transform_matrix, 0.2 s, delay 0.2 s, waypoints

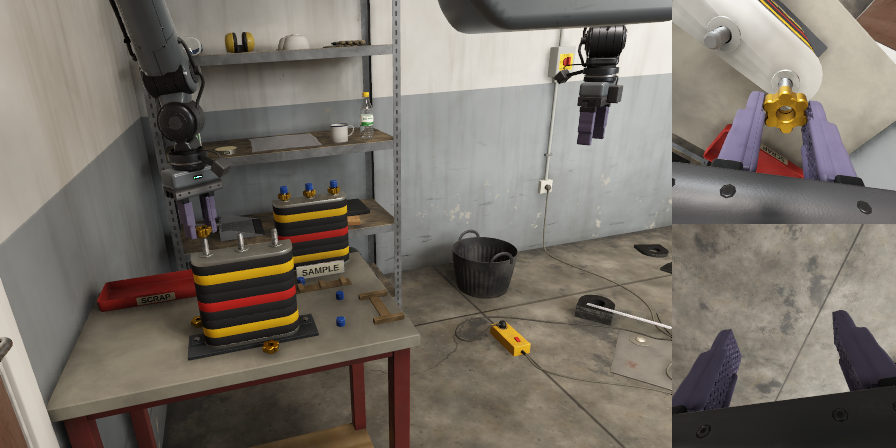R 360 -300 348, 0 0 -100, 65 -76 0, 76. L 188 575 258, 0 0 -100, -64 77 0, 33. Base. Camera -668 359 573, 93 -5 -36, -7 -100 -5
right matrix: 0.756 0.654 0.003 0.360 0.654 -0.756 0.002 -0.300 0.003 0.000 -1.000 0.348; gripper: 0.076
left matrix: -0.766 -0.643 0.004 0.188 -0.643 0.766 -0.001 0.575 -0.002 -0.003 -1.000 0.258; gripper: 0.033
base: 0.000 0.000 0.000

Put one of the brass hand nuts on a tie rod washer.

right matrix: 0.756 0.654 0.003 0.360 0.654 -0.756 0.002 -0.300 0.004 0.001 -1.000 0.349
left matrix: -0.767 -0.642 -0.001 0.187 -0.642 0.767 0.002 0.575 -0.001 0.002 -1.000 0.244; gripper: 0.000
